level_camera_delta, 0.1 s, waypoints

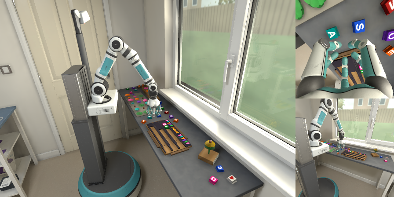R 13 713 1215, 0 100 1, 58 1 -82, 40, tips 0 -28 147, 26 -8 147, 16 22 146, -17 23 147, -26 -9 146. Base. Camera 776, -2 42 91, 100 6 0

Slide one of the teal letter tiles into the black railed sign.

R483504525499501500501t500501500i500500500m500501499r500500500l500500500 B500500500
